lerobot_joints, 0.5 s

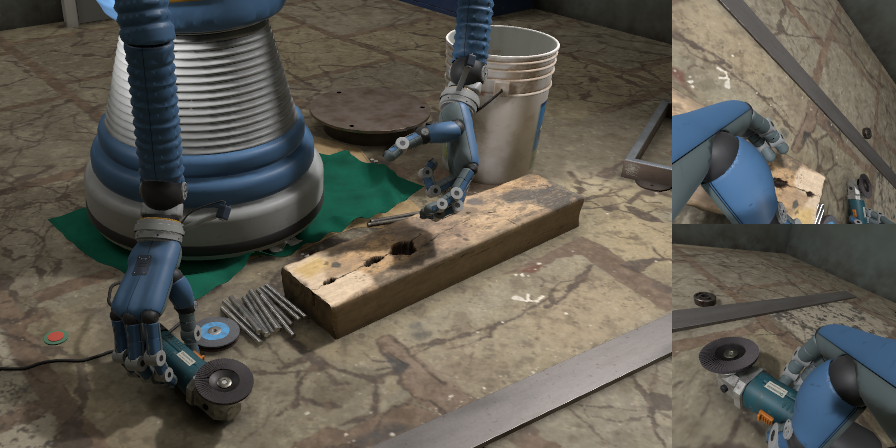R joints 56 2 1 55 39 39 25, 574 -387 58, 24 13 -96, 48 -88 0, 56, tips 26 34 198, 37 121 200, 7 112 201, -22 112 194. L joints 57 37 48 67 -124 26 129, 555 195 244, -8 -95 -31, -72 -16 67, 116, tips 26 -3 198, 42 -146 200, 11 -146 200, -18 -64 106. Torso joints 18. Camera 1627 -858 976, -68 54 -49, 61 79 1
{"right_j1.pos": 56.0, "right_j2.pos": 2.1, "right_j3.pos": 0.8, "right_j4.pos": 54.8, "right_j5.pos": 39.3, "right_j6.pos": 39.0, "right_j7.pos": 25.2, "right_grip.pos": 37, "right_thumb_x.pos": 26.1, "right_thumb_y.pos": 34.5, "right_thumb_z.pos": 197.9, "right_index_x.pos": 36.8, "right_index_y.pos": 121.1, "right_index_z.pos": 199.7, "right_middle_x.pos": 7.3, "right_middle_y.pos": 112.2, "right_middle_z.pos": 200.6, "right_ring_x.pos": -21.6, "right_ring_y.pos": 112.3, "right_ring_z.pos": 193.9, "left_j1.pos": 57.2, "left_j2.pos": 37.5, "left_j3.pos": 48.1, "left_j4.pos": 67.0, "left_j5.pos": -123.9, "left_j6.pos": 26.1, "left_j7.pos": 129.4, "left_grip.pos": 76, "left_thumb_x.pos": 26.1, "left_thumb_y.pos": -3.4, "left_thumb_z.pos": 197.8, "left_index_x.pos": 42.1, "left_index_y.pos": -145.6, "left_index_z.pos": 200.1, "left_middle_x.pos": 11.1, "left_middle_y.pos": -146.0, "left_middle_z.pos": 199.7, "left_ring_x.pos": -18.4, "left_ring_y.pos": -64.4, "left_ring_z.pos": 106.3, "t1.pos": 18.2}

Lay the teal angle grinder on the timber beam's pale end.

{"right_j1.pos": 51.6, "right_j2.pos": 2.0, "right_j3.pos": 1.0, "right_j4.pos": 47.8, "right_j5.pos": 41.1, "right_j6.pos": 37.1, "right_j7.pos": 22.8, "right_grip.pos": 27, "right_thumb_x.pos": 29.1, "right_thumb_y.pos": 60.4, "right_thumb_z.pos": 191.9, "right_index_x.pos": 36.8, "right_index_y.pos": 108.1, "right_index_z.pos": 197.6, "right_middle_x.pos": 7.6, "right_middle_y.pos": 100.6, "right_middle_z.pos": 196.5, "right_ring_x.pos": -21.7, "right_ring_y.pos": 113.0, "right_ring_z.pos": 193.9, "left_j1.pos": 57.2, "left_j2.pos": 37.4, "left_j3.pos": 48.0, "left_j4.pos": 66.9, "left_j5.pos": -123.9, "left_j6.pos": 26.2, "left_j7.pos": 129.5, "left_grip.pos": 76, "left_thumb_x.pos": 26.2, "left_thumb_y.pos": -2.9, "left_thumb_z.pos": 197.8, "left_index_x.pos": 42.1, "left_index_y.pos": -146.5, "left_index_z.pos": 200.0, "left_middle_x.pos": 11.3, "left_middle_y.pos": -147.0, "left_middle_z.pos": 199.7, "left_ring_x.pos": -18.4, "left_ring_y.pos": -64.4, "left_ring_z.pos": 106.5, "t1.pos": 18.3}
